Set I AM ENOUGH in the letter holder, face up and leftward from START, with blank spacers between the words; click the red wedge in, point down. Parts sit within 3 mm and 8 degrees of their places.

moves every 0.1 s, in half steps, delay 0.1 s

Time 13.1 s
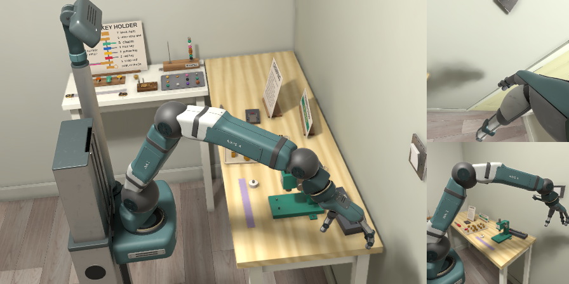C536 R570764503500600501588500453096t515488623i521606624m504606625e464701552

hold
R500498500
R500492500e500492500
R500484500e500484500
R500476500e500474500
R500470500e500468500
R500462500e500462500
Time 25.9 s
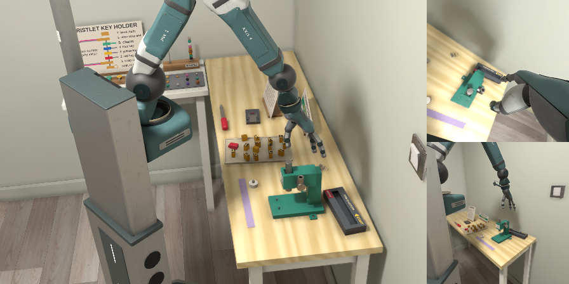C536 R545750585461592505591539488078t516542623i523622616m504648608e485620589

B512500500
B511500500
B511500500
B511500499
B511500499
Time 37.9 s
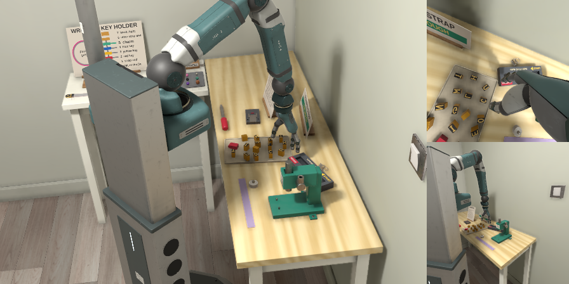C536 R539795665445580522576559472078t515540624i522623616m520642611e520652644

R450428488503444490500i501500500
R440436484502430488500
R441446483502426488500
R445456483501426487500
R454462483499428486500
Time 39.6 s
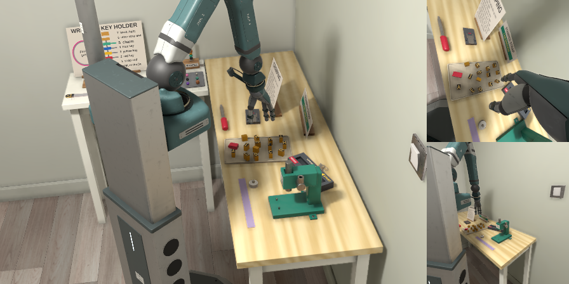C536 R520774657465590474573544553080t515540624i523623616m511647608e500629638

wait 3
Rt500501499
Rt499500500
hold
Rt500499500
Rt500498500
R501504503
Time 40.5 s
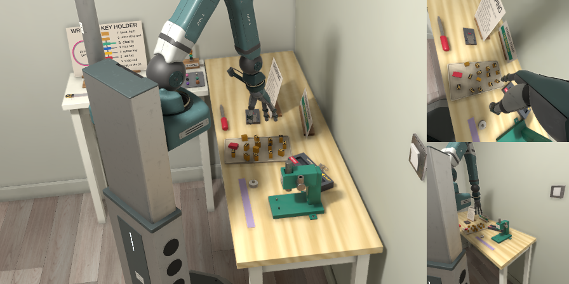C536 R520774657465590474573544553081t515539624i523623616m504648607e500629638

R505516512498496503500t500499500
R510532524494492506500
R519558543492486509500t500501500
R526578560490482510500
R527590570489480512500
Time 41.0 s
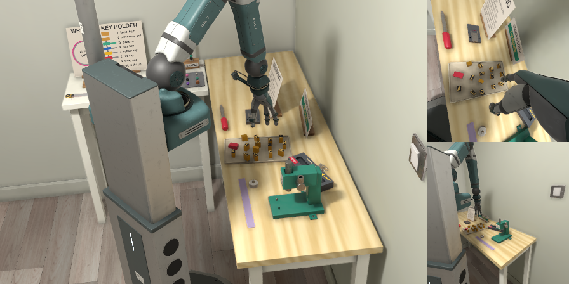C536 R523785665462586466564551557082t515539624i523623616m504648607e507641648

R526586568489480512500
R521568553491484508500t500499500
R513546537494490506500
R508524518
hold
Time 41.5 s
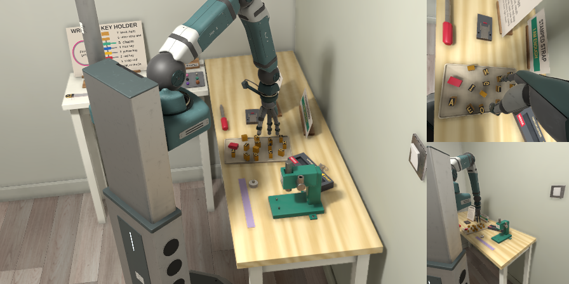C536 R528800677460579455553561559082t515538624i523623616m504648607e513659659

R500500500
Rt500501500
hold
hold
hold
Rt500499500
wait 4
Rt500501500
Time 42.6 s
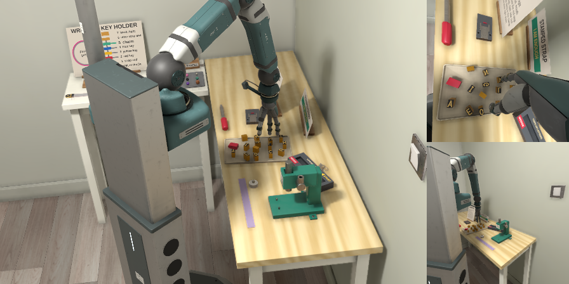C536 R528801677460580455553560560082t515539624i523623616m504649606e513659659

hold
hold
hold
Rt500499500
hold
hold
hold
hold
Rt500501500
hold
hold
Rm500502499
hold
Rt500499500
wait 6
R485502498500506500500
R471506498500512500500
R474514497
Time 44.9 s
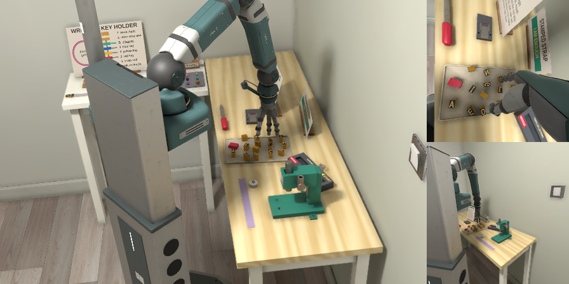C536 R525801677458580457556560557084t515537624i523623616m504650606e512659660

R488522498t500499500
R497526498
R500522500
R497516501
R496508500
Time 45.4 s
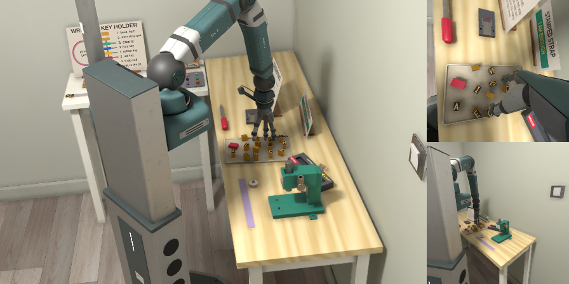C536 R523807677458580457556560557085t515537624i523623616m504650606e513663662

R492504498
R490502497t500501500
R492500498
R493500501500502500500
R494500503500510500500
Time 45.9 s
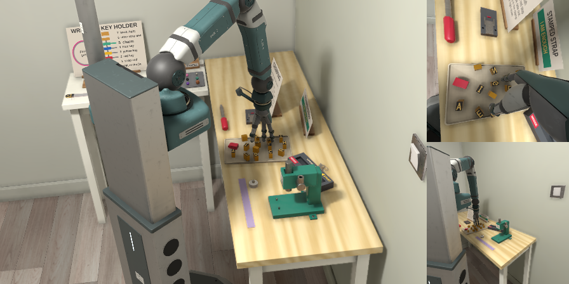C536 R521807676457580458557560556084t515537624i523623616m504650606e512663662

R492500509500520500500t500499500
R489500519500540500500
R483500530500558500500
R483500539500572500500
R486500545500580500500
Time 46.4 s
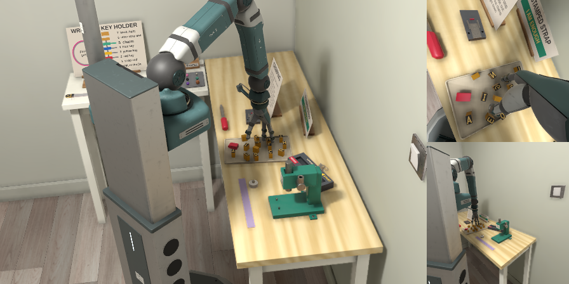C536 R517807683444580478574560529085t515537624i523623616m504650606e510663664

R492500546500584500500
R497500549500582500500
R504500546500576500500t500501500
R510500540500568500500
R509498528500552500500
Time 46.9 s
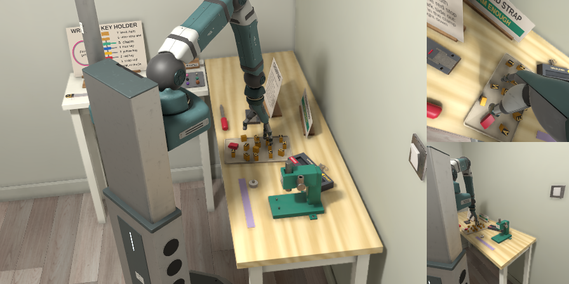C536 R517807697443580519576560474084t515537624i523623616m504650606e506664668

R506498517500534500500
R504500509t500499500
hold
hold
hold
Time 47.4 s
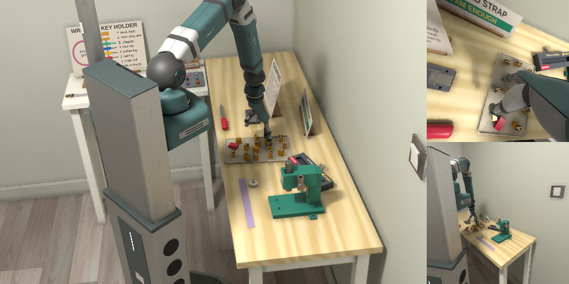C536 R518807699446580527571560463085t515537624i523623616m504650606e506665669

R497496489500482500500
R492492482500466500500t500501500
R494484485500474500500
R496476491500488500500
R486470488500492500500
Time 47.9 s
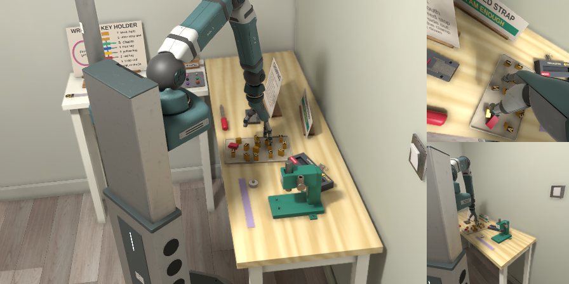C536 R517804696443580518576560476084t515537624i523623616m504650606e505661667

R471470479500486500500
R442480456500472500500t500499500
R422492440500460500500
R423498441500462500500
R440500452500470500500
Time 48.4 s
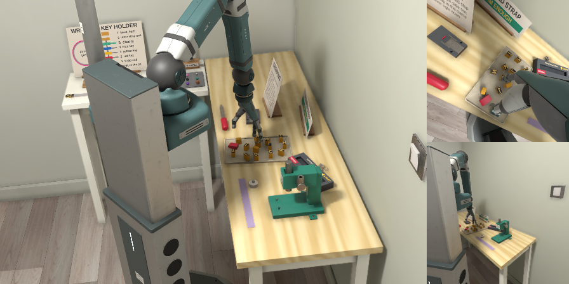C536 R502800684440580504580560496085t515537624i523623616m504650606e500654667

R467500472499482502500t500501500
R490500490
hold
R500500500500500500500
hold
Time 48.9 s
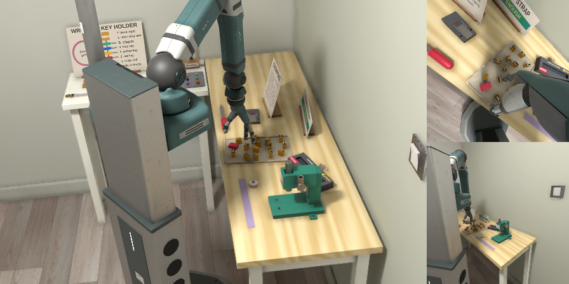C536 R498800681440580498580560502084t515537624i523623616m504650606e499653667

Rt500499500
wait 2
R491506508
R480512514
R481520512t500501500
R490524506500502500500
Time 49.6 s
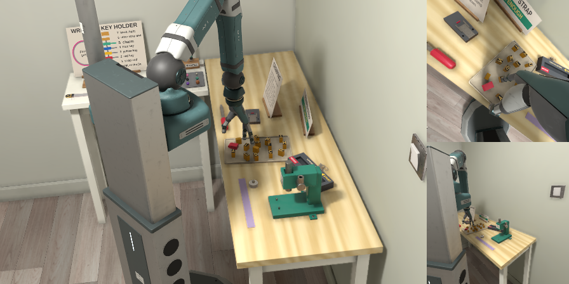C536 R495801683440580498580560502085t515537624i523623616m504650606e497655670

R497524501
R501522498500498500500
R501514494500486500500t500499500
R502510485500472500500
R504504472500452500500
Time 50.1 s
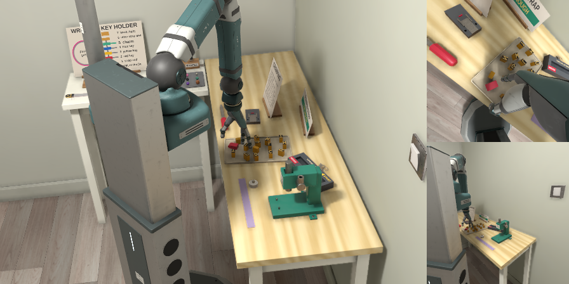C536 R494807682440580495580560507084t515537624i523623616m504650606e499660671

R510502462500436500500
R515500460500428500500
R519500462500428500500t500501500
R518498471500442500500
R514498483500460500500
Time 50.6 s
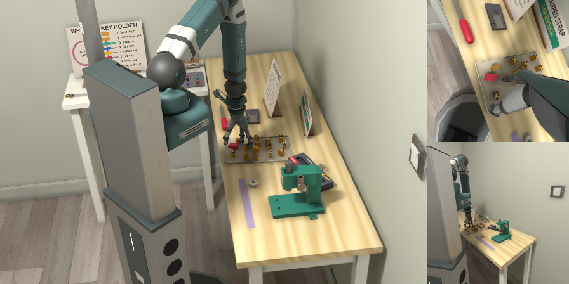C536 R498807671453580463563560549085t515537624i523623616m504650606e503660668

R507500492500480500500
hold
Rt500499500
hold
hold
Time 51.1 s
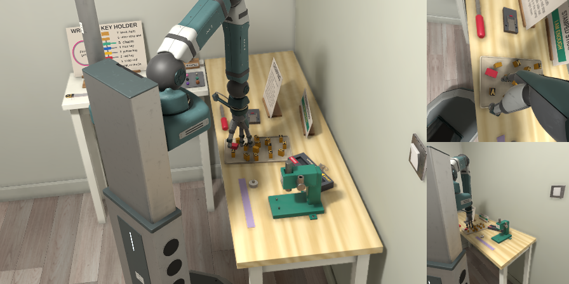C536 R500807670458580457556560557084t515537624i523623616m504650606e504660668

R493496508500518500500
R488492514500534500500t500501500
R490484513500528500500
R496476502
R503470490500496500500
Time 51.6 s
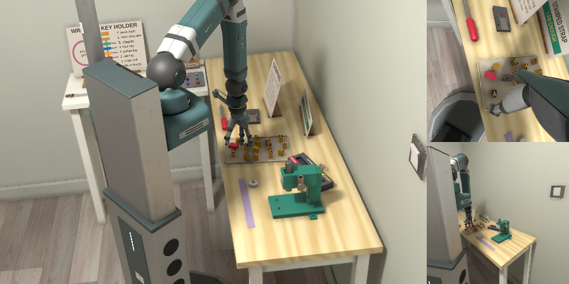C536 R498805672451580465565560547084t515537624i523623616m504650606e502657667

R509470480500484500500
R518480460500466500500t500499500
R526492441500450500500
R534498432500442500500
R535500435500442500500
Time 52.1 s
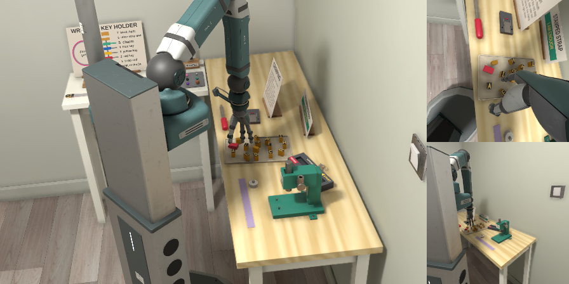C536 R502800662463580453550560563085t515537624i523623616m504650606e507652660

R530500448499454502500
R521500466499466502500
R512500484500482500500t500501500
hold
hold
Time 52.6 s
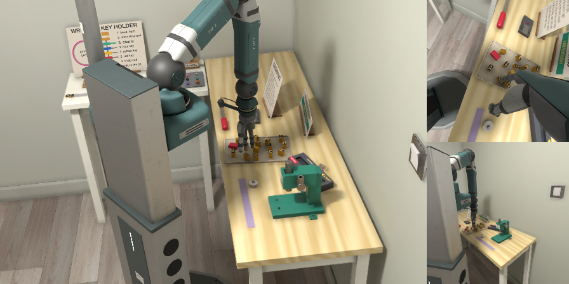C536 R509800652479580444528560575085t515537624i523623616m504650606e512652655

hold
Rt500499500
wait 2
R491506492
R483514486
R485520487500498500500t500501500
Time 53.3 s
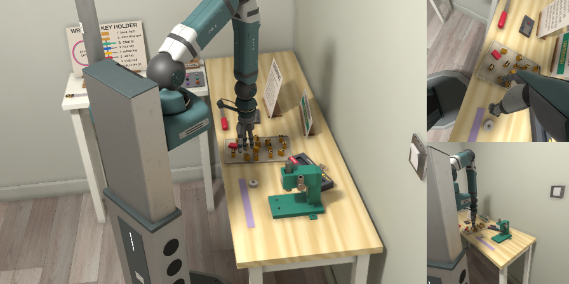C536 R507801650479580444528560575085t515536624i523623616m504650606e512653656

R492524493
R497524498
R498522499
R503516499500494500500
R508510498500486500500t500499500
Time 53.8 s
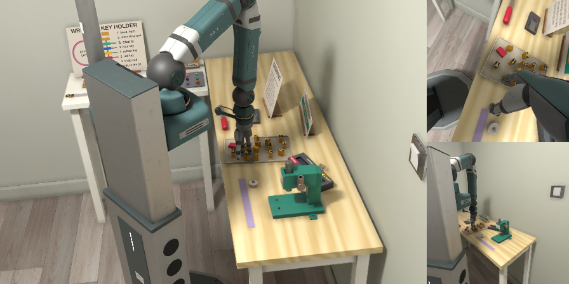C536 R506807650480580443526560575084t515537624i523623616m504650606e514659658

R516504495500472500500
R526500494500456500500
R536500497500440500500
R543500501500426500500t500501500
R547500506500414500500
